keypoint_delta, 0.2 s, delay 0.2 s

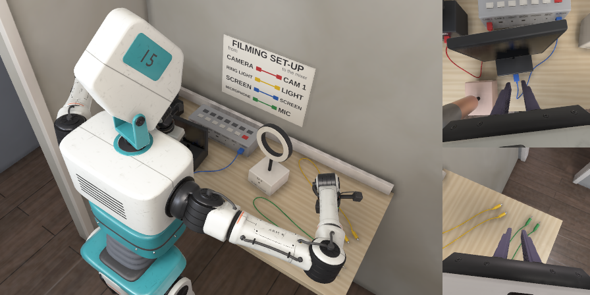R 414 1160 721, 28 96 -6, -32 3 -95, 27. L -157 1137 1073, 11 97 21, 87 0 -49, 29. Base. Camera 2049, 2 72 69, 100 -2 0

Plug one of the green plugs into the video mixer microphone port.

R533544468501501460468498479 L500500500 B500500500
